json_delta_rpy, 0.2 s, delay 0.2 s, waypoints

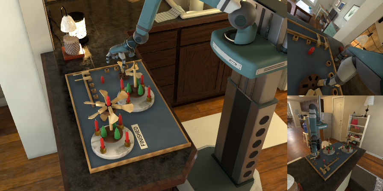R 498 -412 991, 11 -11 -99, 70 -69 15, 49, tips 15 3 125, 15 91 125, 6 44 74. Base. Camera 955 994 2008, -31 -70 -65, -91 41 -1

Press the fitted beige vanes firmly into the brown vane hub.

{"arm": {"position": {"x": 0.4, "y": 0.2, "z": -16.7}, "rotation": {"roll": 0.1, "pitch": 0.0, "yaw": 0.1}, "thumb": {"thumb_x": -0.1, "thumb_y": 1.1, "thumb_z": 0.2}, "index": {"index_x": 0.1, "index_y": 0.6, "index_z": -0.2}, "middle": {"middle_x": 0.0, "middle_y": 0.0, "middle_z": -0.7}}}
